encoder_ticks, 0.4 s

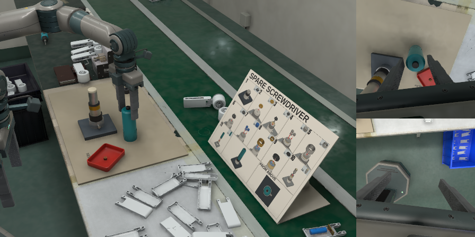R joints 100 64 -76 134 110 -103 73, 408 -309 236, 0 0 -100, 0 -100 0, 128. L joints 94 21 -94 75 95 -88 85, 711 112 122, 0 0 -100, 52 -86 0, 62. Torso joints 596. Base. Camera 651 -1083 897, 16 81 -56, 98 -19 0
3191,2776,1186,3577,3300,872,2882,128,3121,2289,976,2898,3125,1041,3010,62,596,0,0,2048

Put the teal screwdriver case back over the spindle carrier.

3192,2776,1186,3577,3301,872,2882,128,3100,2290,969,2900,3109,1061,3011,62,596,0,0,2048
